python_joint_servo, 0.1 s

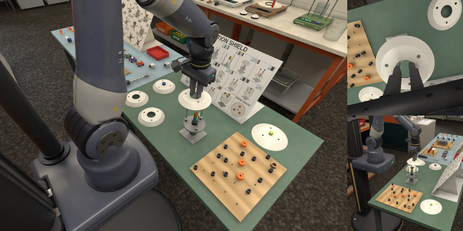R joints -4 22 104 0 54 1, 420 26 200, 0 0 -100, -6 100 0, 18. Torso joints 584. Base. Camera 11 -330 644, 45 52 -72, 77 -64 2
arm.servo_j([-0.072, 0.386, 1.822, 0.000, 0.936, 0.011])
arm.gripper.move(0.018)
torso.move(0.584)
base.move(0.000, 0.000, 0.000)

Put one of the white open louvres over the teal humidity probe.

arm.servo_j([-0.012, 0.385, 1.854, -0.001, 0.915, 0.013])
arm.gripper.move(0.022)
